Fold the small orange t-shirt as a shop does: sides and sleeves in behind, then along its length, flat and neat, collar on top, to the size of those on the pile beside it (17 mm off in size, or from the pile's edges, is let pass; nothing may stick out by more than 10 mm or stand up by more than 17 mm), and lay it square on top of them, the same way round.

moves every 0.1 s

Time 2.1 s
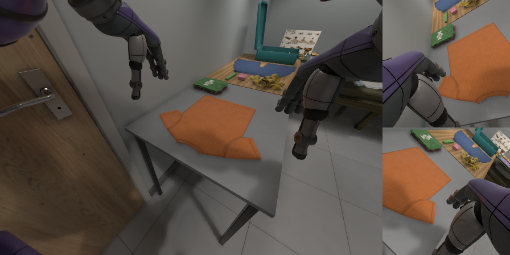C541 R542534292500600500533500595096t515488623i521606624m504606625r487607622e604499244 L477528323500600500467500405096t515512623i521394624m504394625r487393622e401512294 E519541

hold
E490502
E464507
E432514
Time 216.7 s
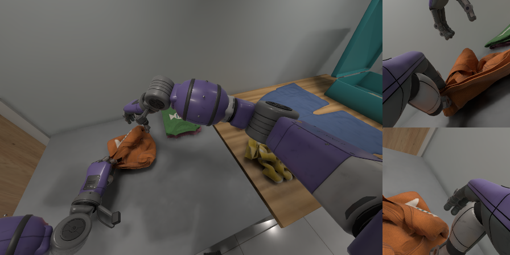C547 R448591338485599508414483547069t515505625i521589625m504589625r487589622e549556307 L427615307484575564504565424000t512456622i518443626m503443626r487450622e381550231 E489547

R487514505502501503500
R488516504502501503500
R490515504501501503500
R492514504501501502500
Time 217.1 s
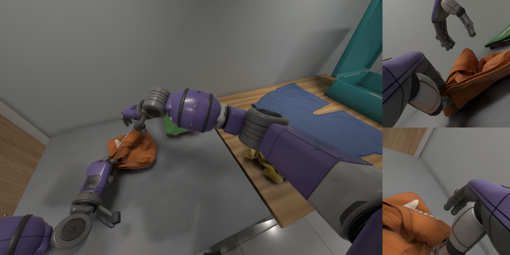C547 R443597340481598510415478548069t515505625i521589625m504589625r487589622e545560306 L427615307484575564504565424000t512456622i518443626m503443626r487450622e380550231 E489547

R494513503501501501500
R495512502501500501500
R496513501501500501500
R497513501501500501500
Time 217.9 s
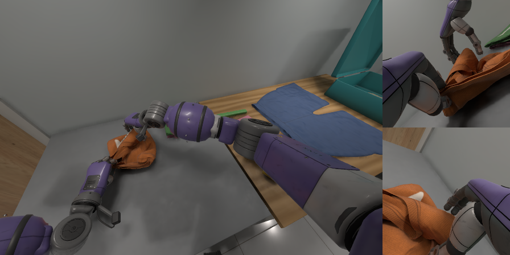C547 R440608342479597512416476548069t515505625i521589625m504589625r487589622e542566303 L427615307484575564504565424000t512456622i518443626m503443626r487450622e380550231 E489547

R498510501e498502498
R498509501e498503498
R499506500500500501500e499503498
R500504500e500502499
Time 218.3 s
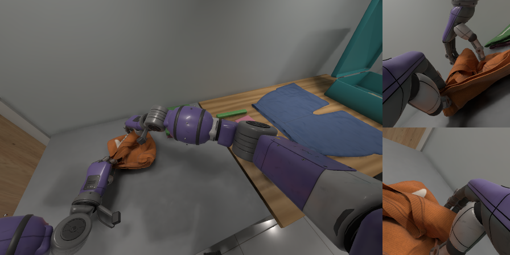C547 R439611342478597513416474548069t515505625i521589625m504589625r487589622e541567302 L427615307484575564504565424000t512456622i518443626m503443626r487450622e381550231 E489547

hold
hold
Rt500502500i500498500m500498500r500498500
Rt500507500i500496500r500494500
Rt501515500i499491500m501496500
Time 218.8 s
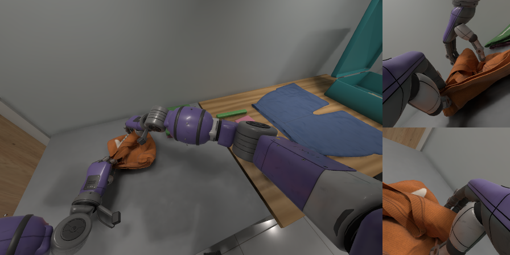C547 R439612342477597513416474548065t515507625i521587625m504588625r487587622e541567302 L427615307484575564504565424000t512456622i518443626m503443626r487450622e381550231 E489547

Rt501519499i499489500m501494500r500495500
Ri500490499m500493499r500494500
Ri500493499m500492499r500491500
Ri500496500m500493500r500491500
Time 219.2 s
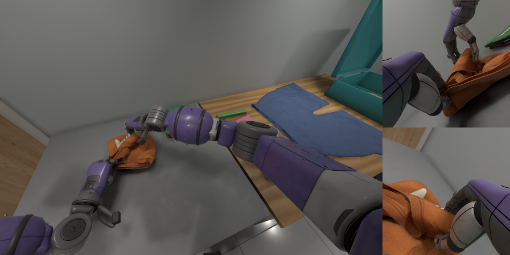C547 R439612342477597513416474548039t516524624i521576625m504581625r487580622e541567302 L427615307484575564504565424000t512456622i518443626m503443626r487450622e381550231 E489547

Rt499497500i500500501m500497500r500496500
Rt499491501i500504501m500502501r500503500
Rt499488500i500507500m500505500r500507500
Rt500490501
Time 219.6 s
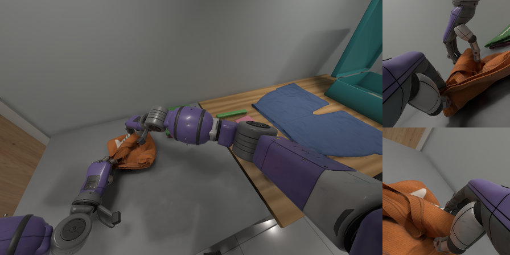C547 R439612342477597513416474548045t515518624i521578626m504579625r487578622e541567302 L427615307484575564504565424000t512456622i518443626m503443626r487450622e381550231 E489547

Rm500502500r500504500
Rt500498500
hold
Rt500503500i500498500m500497500r500497500
Rt500507500i500497500m500499500r500494500
Rt500502500i500498500m500498500r500498500
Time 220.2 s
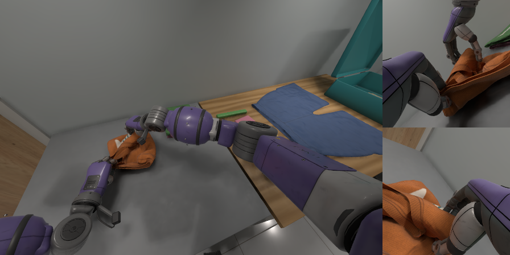C547 R439612342477597513416474548049t515515624i521579625m504579625r487579622e541567302 L427615307484575564504565424000t512456622i518443626m503443626r487450622e381550231 E489547

Rt500505500i500497500m500498500r500496500
Rt500510498i500494499m500496499r500496500
Rt501518497i500489499m500494499r500495500
Rt502523495i500486498m500492499r500495500
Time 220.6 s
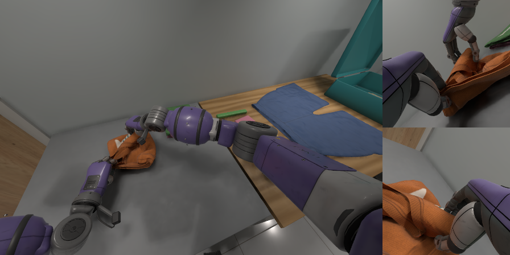C547 R439612342477597513416474548032t515526623i521572624m504575624r487574622e541567302 L427615307484575564504565424000t512456622i518443626m503443626r487450622e381550231 E489547

Rt502519495i500488498m500491499r500495500
Rt501511497i500492498m500492499r500494500
Rt499501500i500496500m500495500r500493500
Rt499498501i500497500r500494500
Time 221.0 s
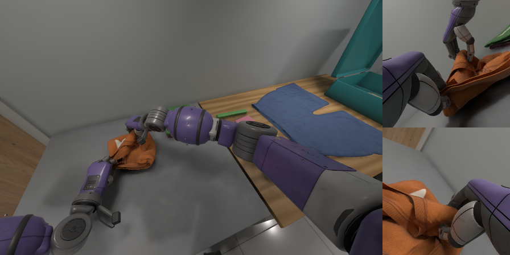C547 R439612342477597513416474548009t517541620i521563624m504566624r487567622e541567302 L427615307484575564504565424000t512456622i518443626m503443626r487450622e381550231 E489547

Rt499497501r500495500
Rt500500501i500497500m500498500
Rt500505499i500495499m500497500r500498500
Rt501510497i500493498m500496499r500498500
Rt501517493i500488496m500493498r500497500
Rt502518492i499486495
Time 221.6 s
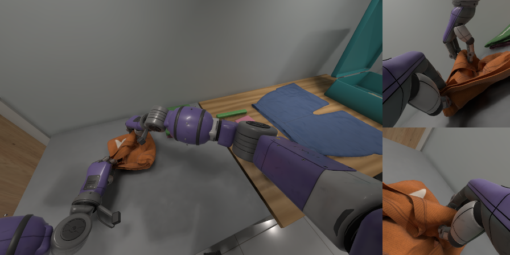C547 R439612342477597513416474548005t517541621i521562624m504561623r487561622e541567302 L427615307484575564504565424000t512456622i518443626m503443626r487450622e381550231 E489547

Rt502519491i499485495m500494498
Rt502520491i499484494m500494498r500498500
Rm500494498
Rt502521490i500483494m500493498r500498500
Ri500482494r500498499
hold
Rt501522489m501493497r500498500
Ri498482493m501492497
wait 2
Rt502523489i499481493r500499499
hold
Rr500499500
Rt502524489m500492497r500498500
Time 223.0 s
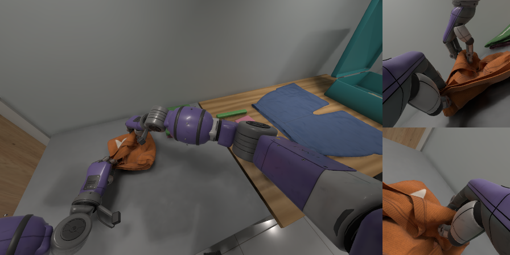C547 R439612342477597513416474548004t517541622i521561626m504559624r487556622e541567302 L427615307484575564504565424000t512456622i518443626m503443626r487450622e381550231 E489547

hold
hold
Rt502524488i499480492
Rm501491496
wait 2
R500498500500501499500
R500496500499501498500
R500493500498501496500
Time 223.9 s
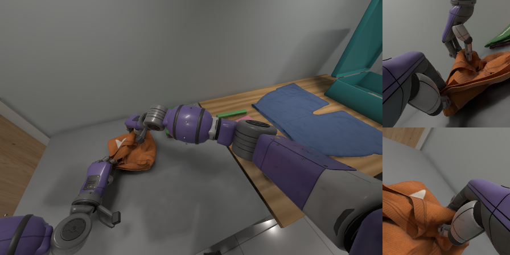C547 R439611342479597512416476549003t517541622i520561626m504559625r487555622e541567302 L427615307484575564504565424000t512456622i518443626m503443626r487450622e381550231 E489547

R500492500497501495500
R500490500496501494500
R500489499496501493500
R500490499496502493500
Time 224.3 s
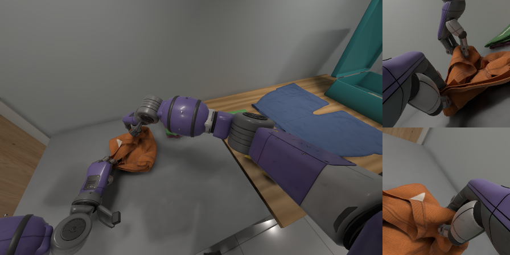C547 R439607342487599508415485551003t517541622i520561626m504558624r487555622e538562304 L427615307484575564504565424000t512456622i518443626m503443626r487450622e381550231 E489547

R500493499495502492500t502525488
R501495500495502492500
R501496499495502492500i500480492r501498500
R500497499494503491500i500479492
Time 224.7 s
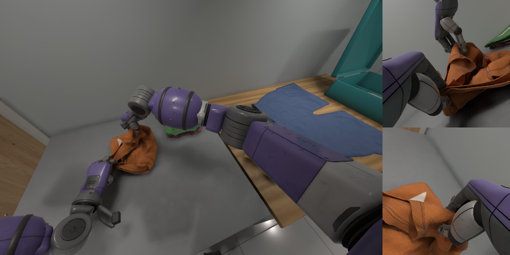C547 R440604341501600499416501554004t517541623i521561626m504558624r487555622e532557305 L427615307484575564504565424000t512456622i518443626m503443626r487450622e381550231 E489547

R500498499493504491500
R501497499492505490500
R501498498492505489500t502527487m500491497e477481499
R501498499492504489500e475476499
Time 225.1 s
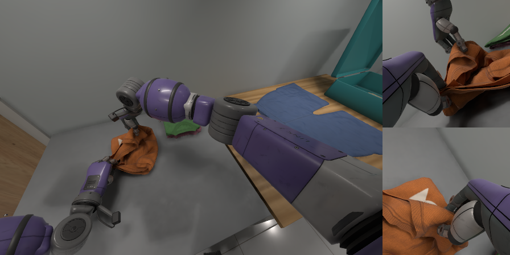C547 R441604340514598488421518559004t517540623i522560626m504558624r488554622e523551305 L427615307484575564504565424000t512456622i518443626m503443626r487450622e381550231 E489547

R501498499492504489500
R501498499492504489500t502528486i498480492m500491496r500498499e472482491
R500499499493504490500
R501499500494503492500
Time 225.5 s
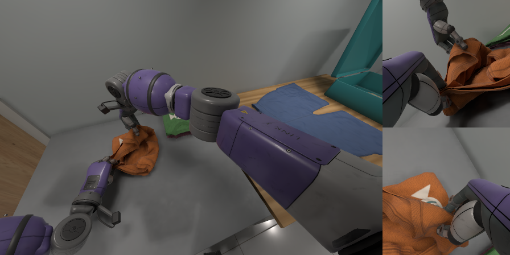C547 R442603340528593476429537560003t518539623i524559626m504557625r488554622e511543301 L427615307484575564504565424000t512456622i518443626m503443626r487450622e381550231 E489547

R501500498495502494500m501491496
R501499499497502495500r500498500
R500499499498501496500
R500500500t501529486i496481492
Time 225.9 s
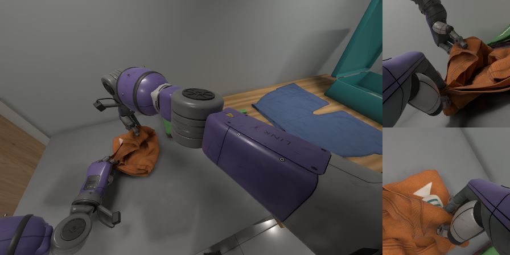C547 R442602339534589470434546559003t518539623i524558625m504557625r488553622e502541296 L427615307484575564504565424000t512456622i518443626m503443626r487450622e381550231 E489547

hold
hold
hold
hold
Ri497480492
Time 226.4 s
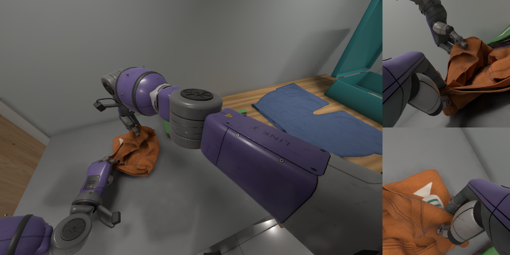C547 R443603339534589470433546559003t517539624i523559626m504556625r488553622e502541296 L427615307484575564504565424000t512456622i518443626m503443626r487450622e381550231 E489547

hold
R500500500500501500500
R501500499500503500500t503530485m500491496
R503501498500506500500
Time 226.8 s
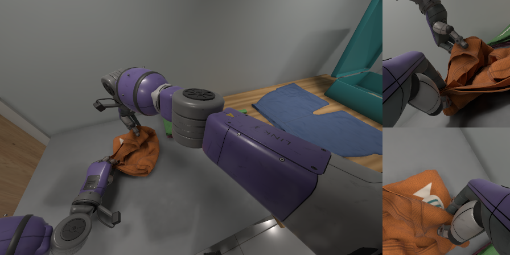C547 R443603338533589469435546561003t516539624i520559626m504556625r488553622e503541296 L427615307484575564504565424000t512456622i518443626m503443626r487450622e381550231 E489547

R505501497500509500500
R505501497499511499500
R505502496499512499500
R505502496499511500500
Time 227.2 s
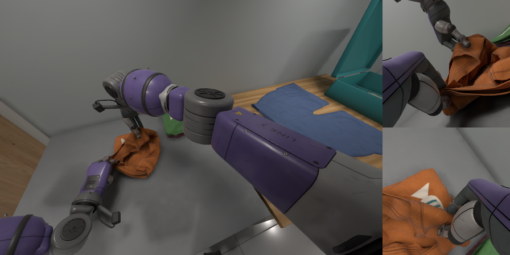C547 R445603337528589463447546571003t516539624i520559626m504556625r488553622e508543299 L427615307484575564504565424000t512456622i518443626m503443626r487450622e381550231 E489547

R505502498499510500500
R504503499499508500500
R502504499500506499500
R501505499500505499500
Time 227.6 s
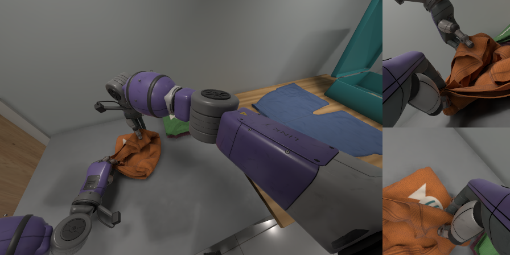C547 R446605336525588460454547575003t516539624i520559626m504556625r488553622e511544301 L427615307484575564504565424000t512456622i518443626m503443626r487450622e380550231 E489547

R501506500500504500500
R502507500500504500500
R502508500500504500500
R501508500500503500500
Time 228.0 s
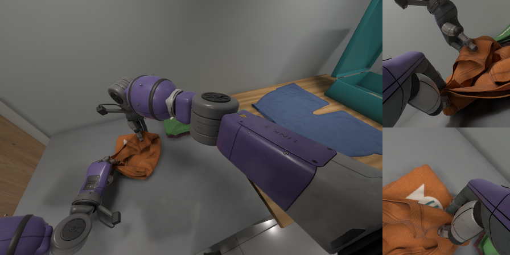C547 R446608336522588458459547578003t516539624i520559626m504556625r488553622e512546301 L427615307484575564504565424000t512456622i518443626m503443626r487450622e380550231 E489547

R501508501500502500500
R500506500500502500500e500499500
R500504500
R501502500t503528487i500481492
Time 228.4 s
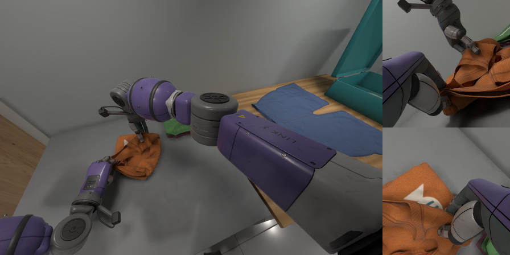C547 R447610336521588458461547579003t516539624i520559626m504556625r488553622e512546301 L427615307484575564504565424000t512456622i518443626m503443626r487450622e380550231 E489547

Rt502518493i500487495m501495498r500502500
R501499499t500502499i500497499m501502500r500507500
Rt499493501i500503500m500506501r500507499
R500498498m500504500r500506499
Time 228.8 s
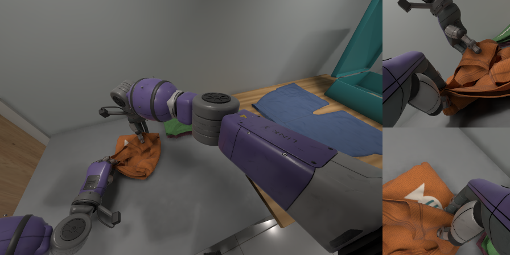C547 R447610336521588458461547579011t515535624i521560626m504561626r488559622e512546301 L427615307484575564504565424000t512456622i518443626m503443626r487450622e380550231 E489547

R500498498t499490500i500506499m500507500r500507500
R501498498t500495500i500503499m500502500r500504500
Rt500494500i500506500m500505500r500507500
R501499499t500498500i500503500r500504500
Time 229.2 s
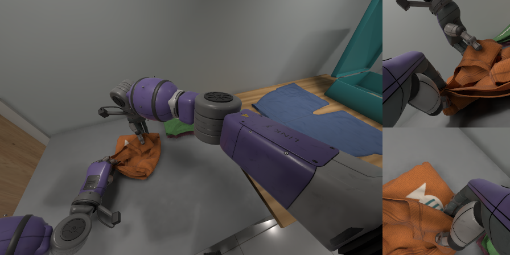C547 R447609335521588458461547579024t515527624i521566625m504566625r487566621e513546302 L427615307484575564504565424000t512456622i518443626m503443626r487450622e380550231 E489547

R501498498t500495500i500506500m500506500r500506500
Rt500497500i500503500m500503500r500503500
R501499499t500494500i500506500m500506500r500506500
R501499498t500497500i500503500m500503500r500503500
